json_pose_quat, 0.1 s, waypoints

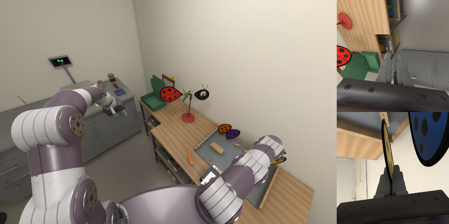R 228 -837 160, -24 -67 -70, 94 -34 1, 7. L 539 170 453, 30 -23 -93, -18 94 -29, 12. Base. Camera 23 -17 933, 71 -12 -69, -17 -99 0
{"right": {"position": [0.228, -0.837, 0.160], "rotation": [0.223, 0.757, 0.528, -0.314], "gripper": 0.007}, "left": {"position": [0.539, 0.170, 0.453], "rotation": [0.140, -0.113, 0.975, -0.132], "gripper": 0.012}, "base": [0.000, 0.000, 0.000]}

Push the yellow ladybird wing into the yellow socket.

{"right": {"position": [0.228, -0.837, 0.175], "rotation": [0.224, 0.757, 0.527, -0.314], "gripper": 0.000}, "left": {"rotation": [0.138, -0.117, 0.975, -0.131]}}
